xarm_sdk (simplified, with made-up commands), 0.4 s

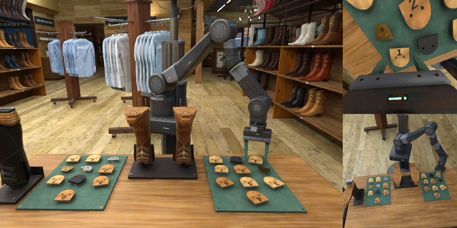R 278 514 748, 0 3 -100, -12 -99 -3, 71. Base. Camera 1266 435 1209, -92 -29 -28, -30 95 -1
arm.set_servo_cartesian([278.2, 514.0, 748.2, -178.0, 0.1, -6.9])
arm.set_gripper_position(549)
base.move(0.0, 0.0, 0.0)

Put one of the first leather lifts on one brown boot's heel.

arm.set_servo_cartesian([277.9, 515.1, 730.3, -180.0, -0.1, -6.9])
base.move(-0.1, 0.1, 0.0)
